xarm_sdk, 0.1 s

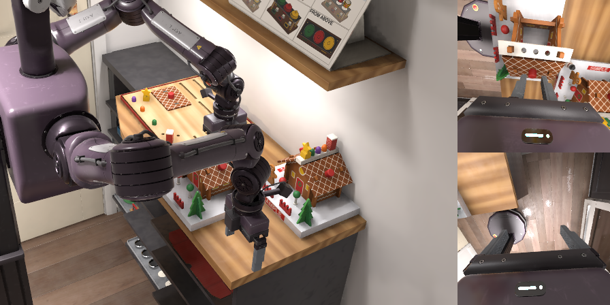R 363 -402 191, 0 0 -100, 0 -100 0, 110. L 506 -44 172, 0 0 -100, 100 9 0, 30. Base. Camera -181 -1216 1169, 42 69 -59, 88 -48 6
right.set_servo_cartesian([363.1, -402.4, 190.9, -179.8, 0.1, 0.0])
right.set_gripper_position(850)
left.set_servo_cartesian([506.1, -44.1, 171.6, -179.8, 0.2, 95.0])
left.set_gripper_position(233)
base.move(0.0, 0.0, 0.0)

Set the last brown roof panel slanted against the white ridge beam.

right.set_servo_cartesian([363.0, -400.4, 191.7, -179.9, 0.1, 0.0])
left.set_servo_cartesian([508.4, -0.6, 196.0, -179.8, 0.1, 102.0])
left.set_gripper_position(264)
base.move(0.1, 0.0, 0.0)
